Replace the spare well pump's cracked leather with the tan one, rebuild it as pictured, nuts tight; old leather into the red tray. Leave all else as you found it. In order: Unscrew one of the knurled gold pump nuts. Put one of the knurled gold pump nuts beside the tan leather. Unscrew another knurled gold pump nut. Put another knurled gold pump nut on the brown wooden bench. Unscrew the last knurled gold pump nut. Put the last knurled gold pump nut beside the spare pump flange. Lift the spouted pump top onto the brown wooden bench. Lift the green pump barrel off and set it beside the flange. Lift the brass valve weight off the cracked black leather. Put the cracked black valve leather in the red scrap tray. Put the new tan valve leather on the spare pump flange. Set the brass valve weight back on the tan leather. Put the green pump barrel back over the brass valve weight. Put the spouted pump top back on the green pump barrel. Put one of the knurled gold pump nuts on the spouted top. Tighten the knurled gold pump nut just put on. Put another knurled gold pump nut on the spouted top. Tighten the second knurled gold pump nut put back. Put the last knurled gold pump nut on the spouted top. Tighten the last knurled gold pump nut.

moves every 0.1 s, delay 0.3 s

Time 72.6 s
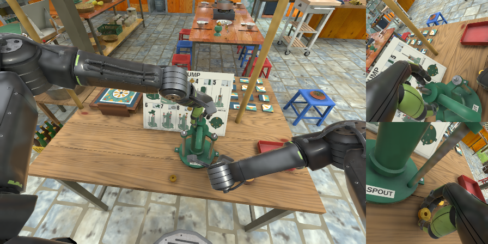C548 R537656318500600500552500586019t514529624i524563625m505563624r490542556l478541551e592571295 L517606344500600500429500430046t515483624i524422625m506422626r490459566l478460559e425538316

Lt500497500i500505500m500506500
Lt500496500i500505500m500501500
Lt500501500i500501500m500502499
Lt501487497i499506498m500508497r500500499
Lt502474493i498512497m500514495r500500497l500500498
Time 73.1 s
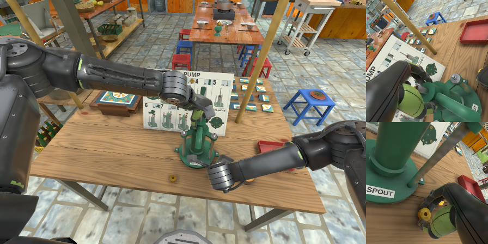C548 R536656318499600500552500586019t514529624i524563625m505563624r490542556l478541551e591571295 L517607344500600500428500430035t515479624i524430625m506429626r490459566l478460559e425539316

Lt502474493i498513497m500514495l501500497
Lt502475493i498513497m500514495r500500497
Lm500515495r500500497l501499498
Ll500500498
Lr500500497l500500498
hold
Lr500500497l500499498
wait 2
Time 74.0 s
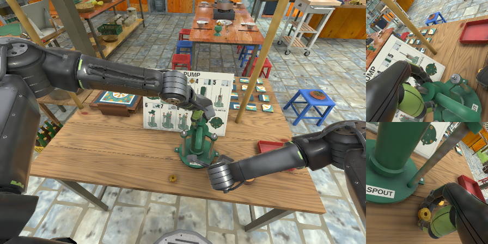C548 R536656318499600500552500586019t514529624i524563625m505563624r490542556l478541551e591571295 L517608343500600500428500430032t515477624i524431625m506430625r490460559l479460554e425539316

R500499499 Lm499514495r499499498l500499498
hold
hold
Lr500498499
R500499499
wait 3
Rt502519494i498489497m500492497 L499498499
Rt500506499i499497499m500497499 L499496499
Rt500499500i500501500m500501500 L500494499
Rt500497500i500503500m500503500 L500492499t502472491i498515496m500516494
Rt500495500i500506500m500506500r500500501 L500490499t503468489i498516495m500517493
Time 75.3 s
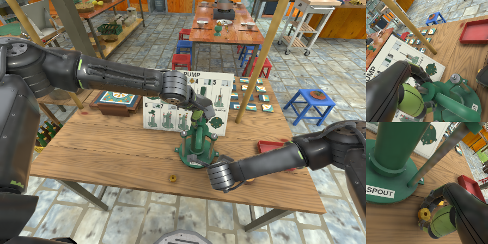C548 R536656318499600500552500586019t514529624i524563625m505563625r490542556l478541551e591571294 L517607343500600500428500430032t515477624i524431625m506430625r490457556l478458551e425539316

Rt501483500i500520500m500520500r500498503l500499504 L500486499t503465487i498517495m500519493
Rt501474500i500526500m501527500r500498506l500499503 L500479499m500518493
Rt501480500m501521500l501497504 L499472499
Rl501499504 L499463498
Rr500500502l501499504 L499451498e499478493
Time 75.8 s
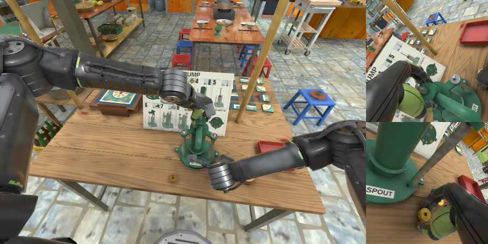C548 R536656317500600500552500586044t514517624i524576626m505576625r490541558l478541553e591571294 L517604343500600500428500430031t516477624i524432625m506430625r490457556l478458551e425537315

Rr500500502 L497448498e498476491
R500498499r500500502 L493454496e494481491
R499490499r500500502l500500501 L481480494498500500500e482495491
R498480500501502500500r500500502l500500501 L468504492e470506490
R495471504502507501500 L461520492497499499500e465515489
